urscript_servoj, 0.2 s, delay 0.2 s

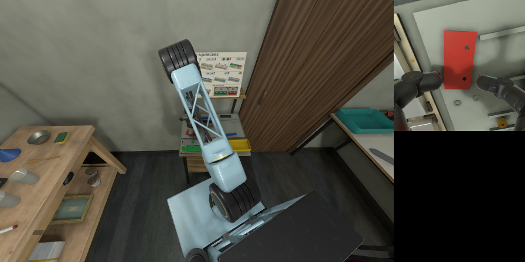R joints -5 49 -18 111 33 21 1, 669 -106 47, 5 -4 -100, 78 -62 6, 48, tips 0 -37 158, 30 124 157, 0 34 160, -30 125 157. Torso joints 610. Camera 8 171 935, 57 -27 -78, -43 -90 0
servoj([-0.0880, 0.8527, -0.3074, 1.9457, 0.5728, 0.3674, 0.0236])
rq_move(175)
set_thumb([0.000, -0.037, 0.158])
set_index([0.030, 0.124, 0.157])
set_middle([0.000, 0.034, 0.160])
set_ring([-0.030, 0.125, 0.157])
set_torso([0.610])

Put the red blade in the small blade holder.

servoj([-0.0635, 0.8938, -0.2750, 1.9348, 0.5854, 0.3276, 0.0106])
rq_move(174)
set_thumb([0.000, -0.037, 0.159])
set_middle([0.000, 0.035, 0.161])
